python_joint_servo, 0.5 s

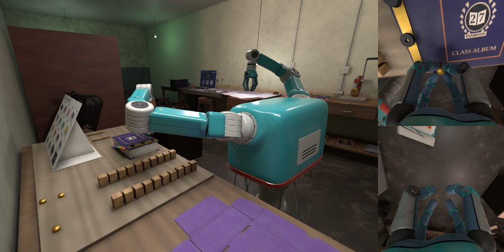R joints 110 76 -61 101 121 -115 86, 389 -292 274, 0 -1 -100, 89 -46 0, 28, tips 0 -21 123, 21 0 123, 0 21 124, -21 0 123. L joints 77 81 -56 94 -80 100 75, 476 409 96, -1 -1 -100, 75 67 -1, 13, tips 0 12 123, 14 0 123, 0 -14 123, -12 0 123. Torso joints 327. Base. Camera -369 755 410, 78 -56 -30, -59 -81 -1
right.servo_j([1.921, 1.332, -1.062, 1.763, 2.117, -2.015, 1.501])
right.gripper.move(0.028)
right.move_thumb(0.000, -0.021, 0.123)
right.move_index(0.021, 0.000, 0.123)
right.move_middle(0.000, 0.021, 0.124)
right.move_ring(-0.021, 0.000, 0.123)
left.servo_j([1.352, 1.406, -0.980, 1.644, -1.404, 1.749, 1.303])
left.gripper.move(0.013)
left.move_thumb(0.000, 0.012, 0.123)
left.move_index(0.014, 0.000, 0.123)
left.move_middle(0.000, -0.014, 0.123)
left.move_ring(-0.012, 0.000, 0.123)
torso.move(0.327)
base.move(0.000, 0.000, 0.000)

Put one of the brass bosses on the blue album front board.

right.move_thumb(0.000, -0.020, 0.123)
right.move_middle(0.000, 0.020, 0.124)
left.servo_j([1.317, 1.409, -0.987, 1.664, -1.418, 1.710, 1.306])
left.gripper.move(0.000)
left.move_thumb(0.000, 0.003, 0.118)
left.move_index(0.001, 0.000, 0.116)
left.move_middle(0.000, 0.000, 0.116)
left.move_ring(0.001, 0.000, 0.116)
